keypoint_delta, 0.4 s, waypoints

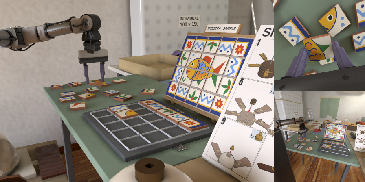R -179 224 1017, 0 100 0, -94 0 -33, 51. Base. Camera 285, -1 26 96, 100 4 0

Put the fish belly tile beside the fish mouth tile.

R562500370492500500506500497 B500500500
